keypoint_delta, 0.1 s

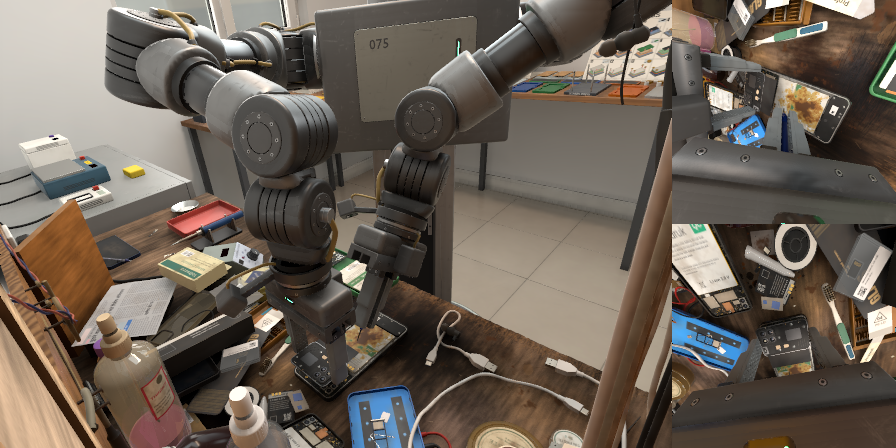R -66 385 373, 0 100 0, -69 0 73, 66. L -2 374 425, -43 81 -40, 59 59 56, 8. Base. Camera 425, -5 47 88, 99 11 0

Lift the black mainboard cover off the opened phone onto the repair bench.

R497491497495500507506500495 L506487505495496496505506505 B500500500
